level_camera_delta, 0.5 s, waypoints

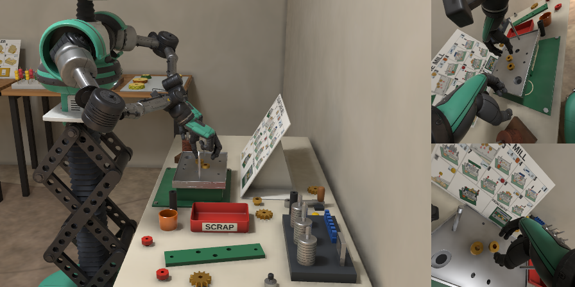R -34 569 1530, 2 100 -1, 100 -2 -7, 39, tips 15 20 124, 24 73 125, 7 74 125, -10 40 66, -22 39 60. L -102 566 1701, 0 100 1, -69 -1 73, 38, tips 15 -20 124, 24 -73 125, 6 -73 125, -10 -40 66, -21 -40 59. Base. Camera 692, 0 33 95, 100 0 0

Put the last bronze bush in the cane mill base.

R532501465502499500512t500494500i500506500m500506500r500500499l500500500 L500500500500500500501i500499499m500501500r500500500l500500500
